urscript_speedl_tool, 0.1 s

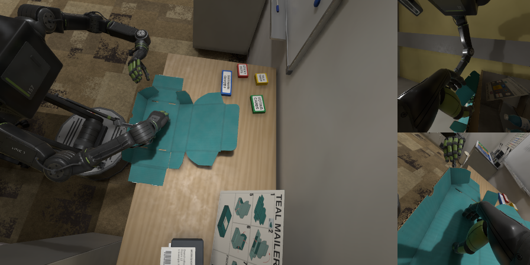R -148 872 376, 2 100 1, 28 -1 96, 70, tips 15 3 124, 21 88 125, 4 88 125, -12 90 122, -27 88 109. L -235 862 619, 40 44 -80, 54 59 60, 55, tips 15 -12 124, 21 -82 126, 4 -82 125, -13 -82 121, -27 -85 109. Base. Camera 1689, 4 93 37, 100 -4 0

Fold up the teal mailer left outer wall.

speedl(in_tool([-0.003, -0.002, 0.002, 0.00, 0.00, 0.00]), a=5) # right
rq_move(73) # right
set_thumb([0.000, 0.000, 0.000]) # right
set_index([0.000, 0.000, 0.000]) # right
set_middle([0.000, 0.000, 0.000]) # right
set_ring([0.000, 0.000, 0.000]) # right
set_little([0.000, 0.000, 0.000]) # right
speedl(in_tool([0.033, 0.035, 0.024, 0.01, -0.08, 0.12]), a=5) # left
rq_move(111) # left
set_thumb([0.000, 0.000, 0.000]) # left
set_index([0.000, 0.000, 0.000]) # left
set_middle([0.000, 0.000, 0.000]) # left
set_ring([0.000, 0.000, 0.000]) # left
set_little([0.000, 0.000, 0.000]) # left
set_base([0.000, 0.000, 0.00])
